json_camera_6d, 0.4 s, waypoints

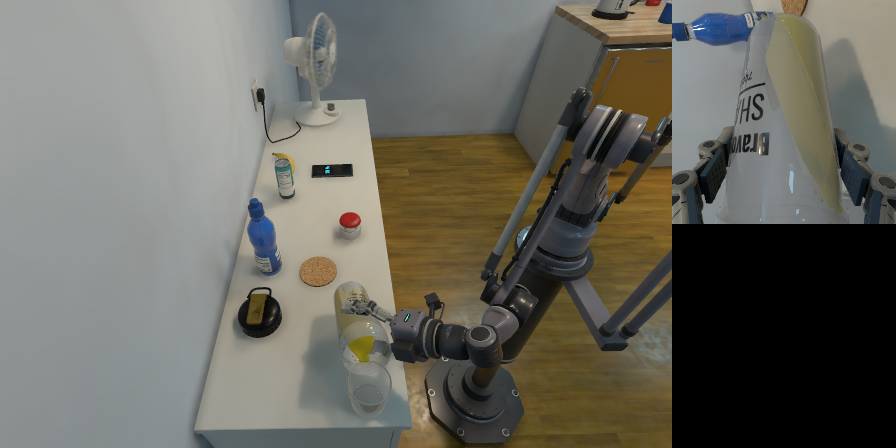R 38 197 704, -79 4 61, 34 85 39, 81. Camera 1558, -4 -72 -69
{"arm": {"position": [0.038, 0.197, 0.704], "rotation": [0.505, -0.522, 0.688, 0.344, 0.852, 0.395], "gripper": 0.081}}

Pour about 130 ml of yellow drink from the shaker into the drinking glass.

{"arm": {"position": [0.038, 0.197, 0.704], "rotation": [0.504, -0.524, 0.686, 0.339, 0.851, 0.402], "gripper": 0.071}}
